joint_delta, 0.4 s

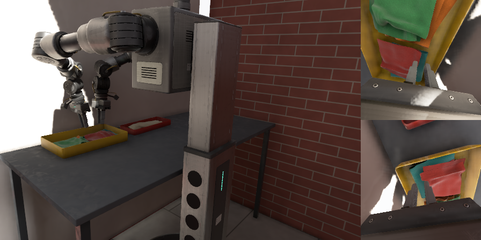R joints 87 -5 -121 62 -57 14 75, 569 -4 82, -3 9 -100, -100 6 3, 18. L joints 83 12 -111 71 -58 9 58, 574 90 82, -4 -21 -98, 100 -6 -3, 19. Torso joints 800. Base. Camera -551 813 448, 57 -79 -25, -80 -59 4

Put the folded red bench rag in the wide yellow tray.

R538539540627473445564508 L540539510619477460566508 T501 B500500500
